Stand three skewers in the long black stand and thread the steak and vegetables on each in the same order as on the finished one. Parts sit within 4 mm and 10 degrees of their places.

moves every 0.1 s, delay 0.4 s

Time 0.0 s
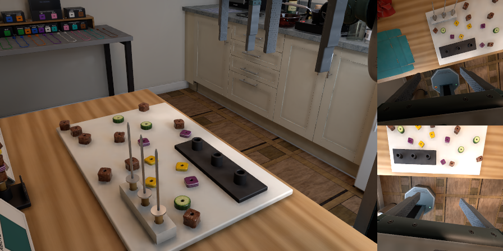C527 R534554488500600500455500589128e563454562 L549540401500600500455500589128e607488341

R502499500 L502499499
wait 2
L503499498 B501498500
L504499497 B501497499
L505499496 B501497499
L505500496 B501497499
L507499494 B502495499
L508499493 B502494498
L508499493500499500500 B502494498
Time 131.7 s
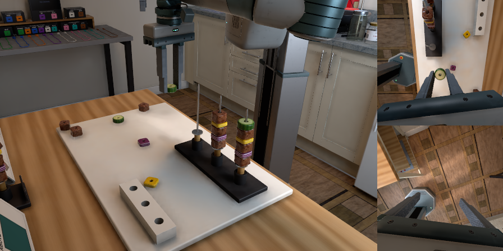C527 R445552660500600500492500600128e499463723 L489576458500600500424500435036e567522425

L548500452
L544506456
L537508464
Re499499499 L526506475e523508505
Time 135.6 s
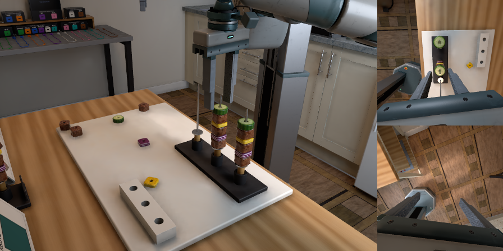C527 R445552660500600500492500600128e498462722 L517574429500600500423500436052e600526429

Re499500499 L463521560501525501500e443494496
L463522560501524501500e439493499
L463522559501524500500
L463522559500525500500
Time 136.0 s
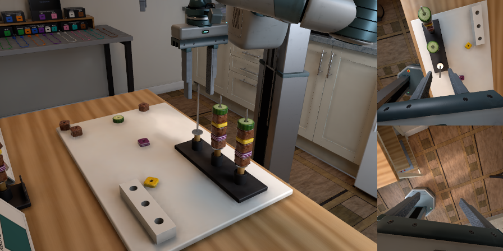C527 R445552660500600500492500600128e498462722 L505576447501600499410500456052e586524426

L463522559500525500500
L463522559501525501500
L463522559501524501500
L463522558501524501500e428505522
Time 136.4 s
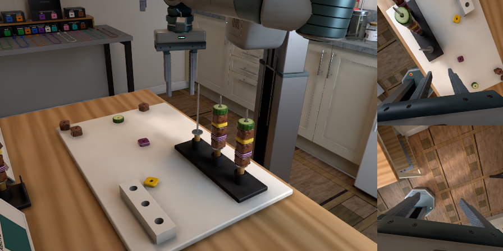C527 R445552660500600500492500600128e499462722 L494583464501600500402500479052e566522425

L463523558500524500500e427506526
L463523558500525500500e429507530
L464525558501525501500
L466527554501523501500
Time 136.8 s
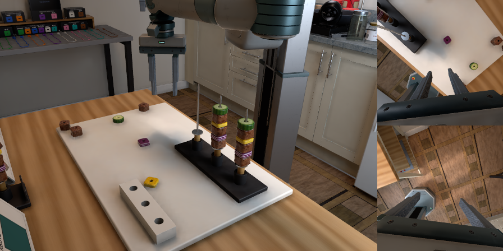C527 R445552660500600500492500600128e499462722 L480591485501600499401501511052e543522428

L474528542501517501500
L483527527500510501500
L493519513500505501500
L498510505
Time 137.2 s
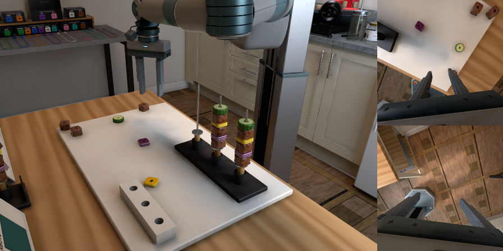C527 R445552660500600500492500600128e499462723 L468599504501600499407501537052e520525438

hold
hold
hold
hold
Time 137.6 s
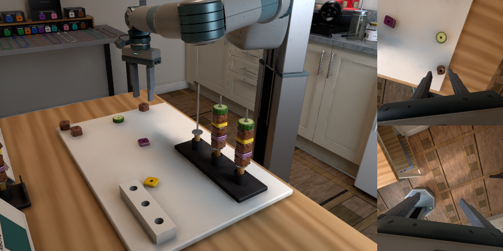C527 R445552660500600500492500600128e499463723 L461608515501600499414501551052e508530445

hold
L501499499
L501499498
hold
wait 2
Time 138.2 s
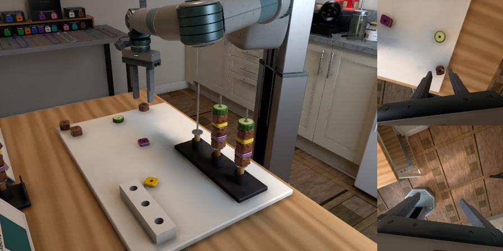C527 R445552660500600500492500600128e499463723 L461609515500600499414500552052e508530446

L501507500
L501513500
L501519500
L501518500
L501513500
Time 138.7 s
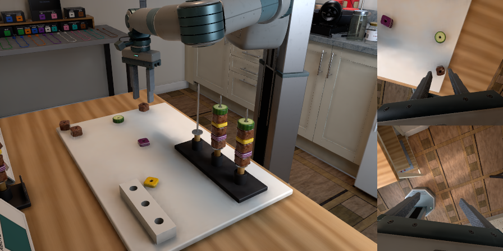C527 R445552660500600500492500600128e499463723 L461609515500600499414500552052e508530445

hold
L502502500
hold
hold
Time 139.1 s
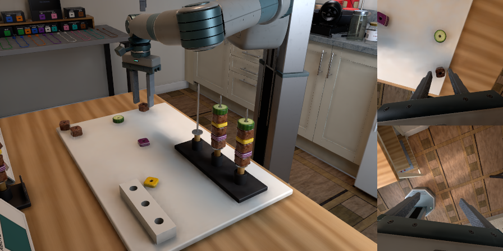C527 R445552660500600500492500600128e499463723 L461614515500600499414501552052e508533446

hold
L501499500500500500476
hold
hold
hold
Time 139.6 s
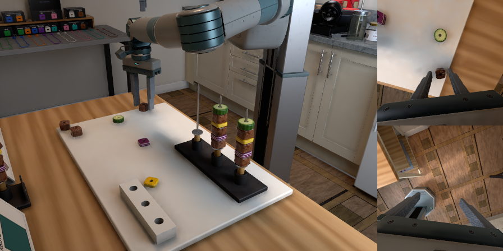C527 R445552660500600500492500600128e499463723 L461616515500600499414500552052e508534446

L502493498
L503483496500499500500
L509472487500495500500e513483490
Re497500499 L518464475500488500500e527478481
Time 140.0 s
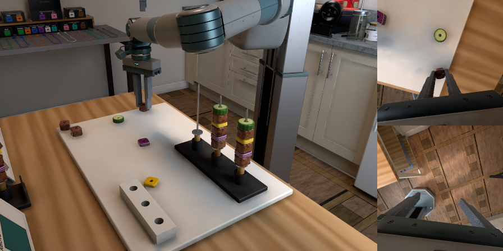C527 R445552660500600500492500600128e499463723 L461616515500600499414501552030e508534446

L526460462500482500500
L531460456501478500500
L533460452500477500500
L533461451500476500500
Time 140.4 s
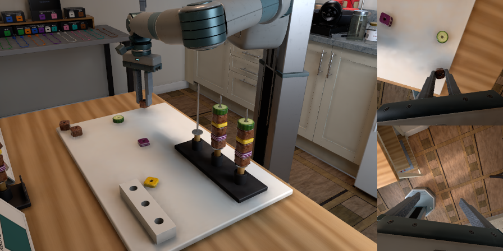C527 R445552660500600500492500600128e499462723 L462610513500600499413501549030e509532445

L534462451500476499500
L533462451500476499500
L534462452500476499500
L534462452500476500500e559490487
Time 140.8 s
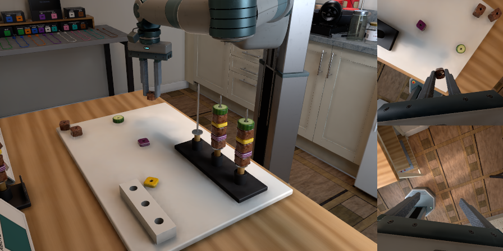C527 R445552660500600500492500600128e499463723 L471597499500600500404500528030e524525435

L534462452500476500500e558491490
L534463451499476500500
L534463451499476499500
L534463451499476499500
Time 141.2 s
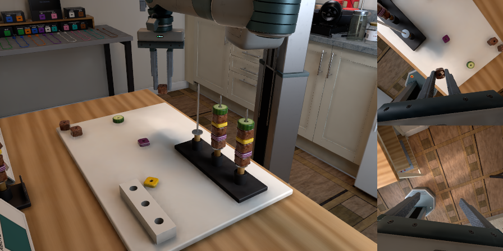C527 R445552660500600500492500600128e499463723 L482585483500600500400500501030e544521428

L534465451500477499500
L535468450500477499500
L532474454500480500500
L527482461499484500500
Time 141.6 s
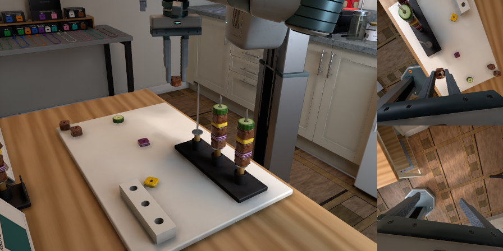C527 R445552660500600500492500600128e499463723 L492573467500600500404500474030e564519425

L520490473499490500500
L511495485
hold
hold
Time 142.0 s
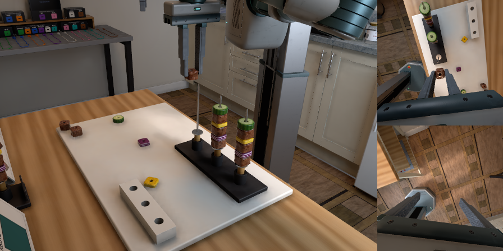C527 R445552660500600500492500600128e499463723 L503563451500600501413500451030e579521425

hold
hold
hold
hold
